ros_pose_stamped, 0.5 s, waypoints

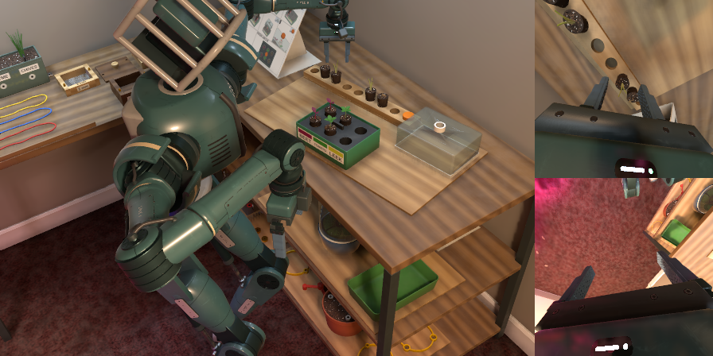R 344 -234 301, 0 0 -100, 0 100 0, 110. L 234 669 145, 1 -1 -100, -98 -21 0, 53. Base. Camera 617 -1012 1191, -27 69 -67, 95 31 -7
right_pose: {position: {x: 0.3442, y: -0.2344, z: 0.3006}, orientation: {x: 0.000, y: 1.000, z: 0.000, w: 0.000}}
right_gripper: {position: 0.1100}
left_pose: {position: {x: 0.2336, y: 0.6694, z: 0.1453}, orientation: {x: 0.777, y: -0.630, z: 0.005, w: 0.002}}
left_gripper: {position: 0.0526}
base: {forward: 0.0000, left: 0.0000, turn_left: 0.000}

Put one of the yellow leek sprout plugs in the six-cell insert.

right_pose: {position: {x: 0.3440, y: -0.2341, z: 0.3007}, orientation: {x: 0.000, y: 1.000, z: 0.000, w: 0.000}}
left_pose: {position: {x: 0.2243, y: 0.6980, z: 0.1403}, orientation: {x: 0.779, y: -0.626, z: 0.003, w: 0.000}}
base: {forward: -0.0001, left: 0.0000, turn_left: 0.000}
